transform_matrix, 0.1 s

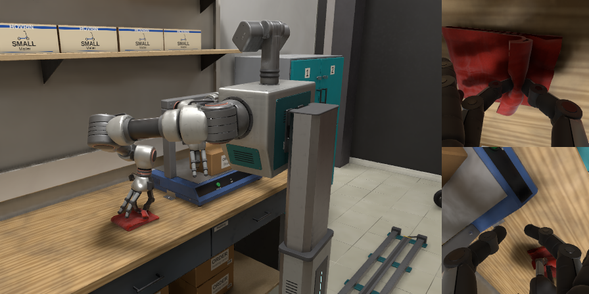R 427 -61 207, 20 -16 -97, -75 61 -26, 22, tips 0 -21 145, 23 102 129, 0 19 147, -23 101 131. L 538 159 43, 3 15 -99, -19 -97 -16, 3, tips 0 15 144, 23 -84 143, 0 -6 146, -23 -77 145. Base. Camera -530 1085 706, 56 -78 -27, -81 -58 0
right matrix: -0.627 -0.753 0.202 0.427 -0.779 0.606 -0.159 -0.061 -0.003 -0.257 -0.966 0.207; gripper: 0.022; thumb: 0.000 -0.021 0.145; index: 0.023 0.102 0.129; middle: 0.000 0.019 0.147; ring: -0.023 0.101 0.131
left matrix: 0.981 -0.192 0.030 0.538 -0.194 -0.969 0.153 0.159 0.000 -0.156 -0.988 0.043; gripper: 0.003; thumb: 0.000 0.015 0.144; index: 0.023 -0.084 0.143; middle: 0.000 -0.006 0.146; ring: -0.023 -0.077 0.145
base: 0.000 0.000 0.000

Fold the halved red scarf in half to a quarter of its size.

right matrix: -0.626 -0.753 0.203 0.427 -0.780 0.606 -0.159 -0.060 -0.003 -0.257 -0.966 0.207; middle: 0.000 0.020 0.147; ring: -0.023 0.103 0.129
left matrix: 0.981 -0.192 0.033 0.537 -0.194 -0.969 0.152 0.156 0.002 -0.156 -0.988 0.041; gripper: 0.000; thumb: 0.000 -0.007 0.134; index: 0.023 -0.089 0.140; middle: 0.000 0.025 0.126; ring: -0.023 -0.078 0.145
